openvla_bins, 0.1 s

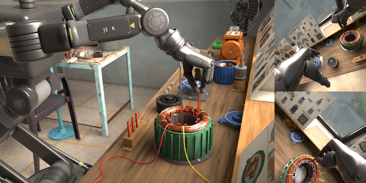R 172 -8 760, 15 91 39, 98 -9 -16, 0, tips 15 38 125, 16 52 126, 6 45 64, -10 42 57, -21 42 52. L 12 -197 962, 6 92 39, -98 -3 21, 96, tips 15 12 123, 21 -106 124, 4 -106 125, -13 -107 122, -28 -104 102. Base. Camera 488, -6 -92 -39

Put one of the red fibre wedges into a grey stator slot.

128 131 129 129 129 128 0 128 128 128 128 128 128 128 128 128 128 128 128 128 128 128 128 128 128 128 128 128 255 128 128 128 128 128 128 128 128 128 128 128 128 128 128 128 128 128 128
